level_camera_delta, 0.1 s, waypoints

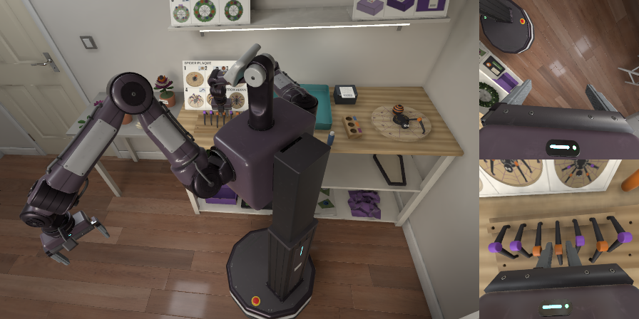R -161 952 1239, 2 96 29, 100 0 -9, 26. L -508 713 333, 0 100 0, -76 0 -65, 110. Base. Camera 1031, -5 74 67, 100 7 0

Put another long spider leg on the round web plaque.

R499499500500500499474 L499500500500500500500 B500500500
